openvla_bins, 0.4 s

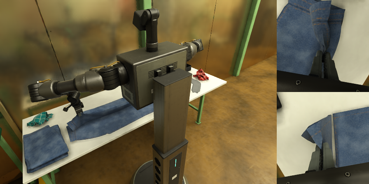R 251 -120 1643, -8 69 72, 53 64 -56, 4. L -467 177 1287, -7 70 71, -53 -63 56, 6. Base. Camera 964, -7 -84 -54

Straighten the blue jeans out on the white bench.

128 128 128 128 128 128 5 128 128 128 128 128 128 13 128 128 128
